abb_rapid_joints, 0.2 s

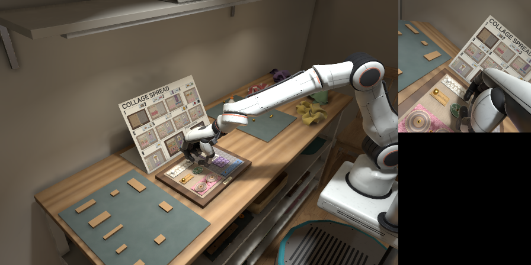R joints -44 26 92 -48 43 51, 600 441 56, 0 1 -100, 99 13 0, 5, tips 24 47 154, 25 86 157, 9 62 105, -14 58 93, -30 55 84. Torso joints 379. Base. Camera 9 1129 790, 54 -64 -54, -75 -66 3
MoveAbsJ [-44.4,25.8,91.5,-47.8,43.1,50.7], vmax, fine, tool0;
g_MoveTo 4.8;
Set_thumb [24.2,47.5,154.4];
Set_index [25.2,85.7,156.5];
Set_middle [8.9,61.6,105.2];
Set_ring [-13.9,57.7,93.0];
Set_little [-29.9,55.4,84.3];
Set_torso [379.2];
Set_base [0.0,0.0,0.0];

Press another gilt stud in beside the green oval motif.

MoveAbsJ [-40.2,21.4,98.0,-46.1,39.0,48.6], vmax, fine, tool0;
g_MoveTo 4.3;
Set_thumb [24.3,47.6,154.4];
Set_index [26.0,85.9,157.0];
Set_middle [8.7,62.2,105.3];
Set_ring [-13.9,56.9,93.8];
Set_little [-29.5,55.4,84.3];
Set_base [-0.1,-0.1,0.0];
